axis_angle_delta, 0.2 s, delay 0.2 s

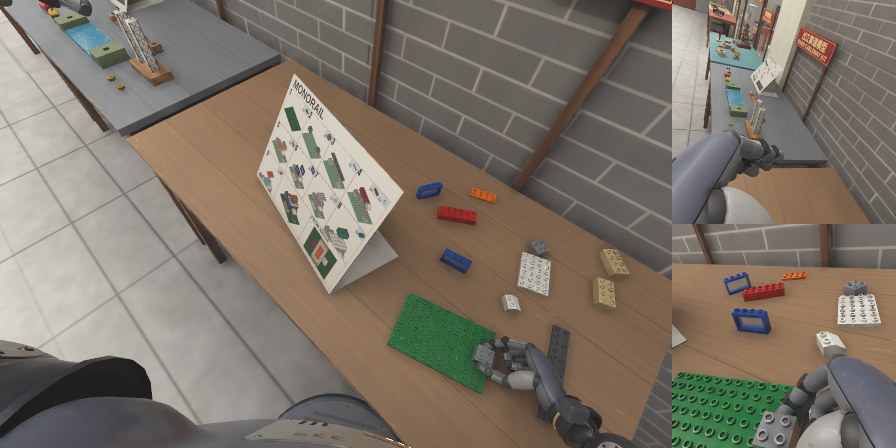R 321 -239 22, 19 70 -69, 96 -27 -1, 14, tips 16 27 124, 16 66 125, 6 45 63, -10 43 56, -22 42 51. L 419 370 560, 73 -39 -55, -52 -85 -8, 96, tips 15 12 123, 21 -106 124, 4 -106 125, -13 -107 122, -28 -104 102. Base. Head 13 55. Camera 119 17 680, 56 12 -82, 22 -98 0

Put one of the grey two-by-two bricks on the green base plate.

right position: -0.1 -0.2 -1.4; rotation: -0.43 0.90 0.05 0.4; gripper: 0.0; thumb: 0.4 4.0 -1.8; index: 0.5 -3.8 -1.9; middle: 0.0 -0.1 0.1; ring: 0.0 0.0 0.0; little: 0.0 0.0 0.0
left position: 0.1 -0.1 0.0; rotation: 0.70 0.71 -0.06 0.1
base: 0.0 0.0 0.0
